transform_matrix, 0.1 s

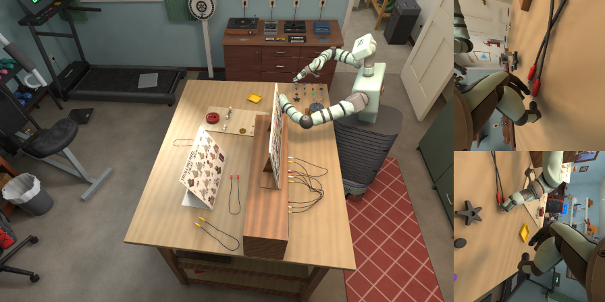R 574 -47 155, 58 -27 -77, 42 91 -1, 10, tips 14 24 90, 14 55 92, 5 37 63. L 616 99 7, 50 -29 -82, 50 87 0, 9, tips 15 -24 90, 14 -55 91, 6 -37 62. Base. Camera 161 1741 1413, 34 -56 -76, -89 -46 -6
right matrix: -0.699 0.425 0.575 0.574 0.324 0.905 -0.275 -0.047 -0.638 -0.006 -0.770 0.155; gripper: 0.010; thumb: 0.014 0.024 0.090; index: 0.014 0.055 0.092; middle: 0.005 0.037 0.063
left matrix: -0.710 0.499 0.497 0.616 0.408 0.867 -0.287 0.099 -0.574 -0.001 -0.819 0.007; gripper: 0.009; thumb: 0.015 -0.024 0.090; index: 0.014 -0.055 0.091; middle: 0.006 -0.037 0.062
base: 0.000 0.000 0.000

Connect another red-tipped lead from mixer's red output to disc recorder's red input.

right thumb: 0.015 0.024 0.090; index: 0.014 0.055 0.091
left matrix: -0.710 0.498 0.498 0.607 0.408 0.867 -0.286 0.104 -0.574 0.000 -0.819 0.003; gripper: 0.010
